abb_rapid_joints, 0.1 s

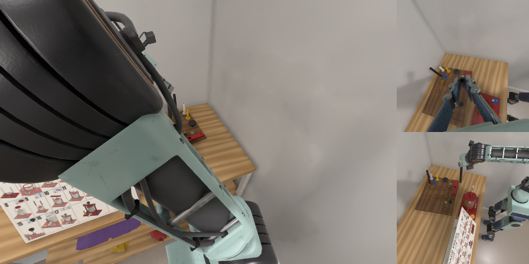R joints -73 26 -69 90 -14 66 75, 547 27 425, 32 -56 -77, -87 -49 -1, 17. Torso joints 429. Base. Camera -4 106 709, 67 -25 -70, -36 -93 0
MoveAbsJ [-73.4,25.7,-68.7,89.7,-14.5,66.2,75.0], vmax, fine, tool0;
g_MoveTo 16.6;
Set_torso [429.1];
Set_base [0.0,0.0,0.0];

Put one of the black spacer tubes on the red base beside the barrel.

MoveAbsJ [-81.4,27.6,-74.8,92.2,-15.6,72.6,83.8], vmax, fine, tool0;
g_MoveTo 8.6;
Set_base [0.0,0.1,0.0];
